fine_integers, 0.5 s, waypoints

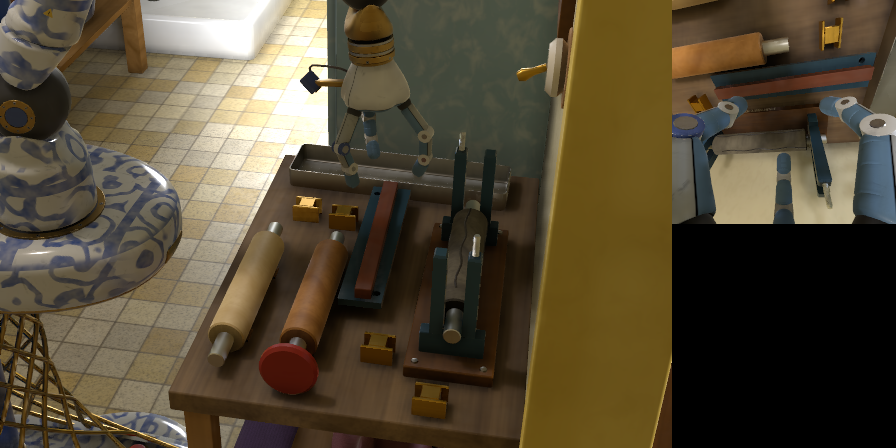R 515 98 157, 11 -6 -99, 59 80 2, 85, tips 0 -51 147, 43 25 147, -44 25 147. Base. Camera 726 -1081 840, -19 82 -55, 97 22 0
51501,9802,15662,9447,28617,-394,8518,0,-5110,14688,4336,2502,14670,-4394,2512,14651,0,0,0

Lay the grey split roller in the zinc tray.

58109,6186,16478,15776,26335,-161,8563,0,-5134,14689,4370,2515,14671,-4428,2522,14652,-2,-3,0
